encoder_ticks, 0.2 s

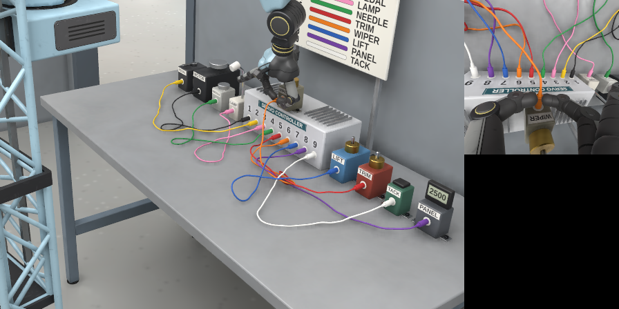R joints -6 66 -20 96 -101 -31 22, 780 -42 159, 21 22 -95, 7 97 24, 6, tips 0 -19 158, 30 126 156, 0 10 159, -30 126 156. Torso joints 811. Camera -596 -1159 866, 65 61 -45, 70 -72 4
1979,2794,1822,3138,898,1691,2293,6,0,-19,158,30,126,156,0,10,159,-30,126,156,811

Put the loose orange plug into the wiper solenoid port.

1978,2795,1820,3134,896,1689,2295,0,0,-13,155,30,127,155,0,-2,152,-30,127,155,811
